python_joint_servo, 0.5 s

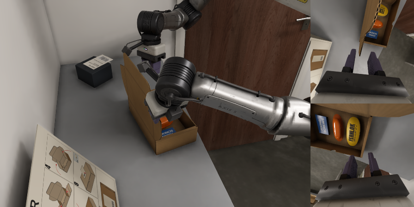R joints 28 24 -41 103 40 -101 19, 475 -133 159, 6 12 -99, 45 -89 -8, 32. L joints 38 30 -37 90 68 -89 -46, 550 175 217, 1 -46 -89, -99 -13 6, 34. Torso joints 592. Base. Camera 743 689 686, -25 -74 -62, -94 34 -1
right.servo_j([0.494, 0.410, -0.709, 1.803, 0.698, -1.765, 0.331])
right.gripper.move(0.032)
left.servo_j([0.669, 0.528, -0.640, 1.578, 1.183, -1.562, -0.805])
left.gripper.move(0.034)
torso.move(0.592)
base.move(0.000, 0.000, 0.000)

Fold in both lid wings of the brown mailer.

right.servo_j([0.495, 0.410, -0.709, 1.802, 0.698, -1.764, 0.329])
left.servo_j([0.681, 0.520, -0.642, 1.549, 1.198, -1.559, -0.860])
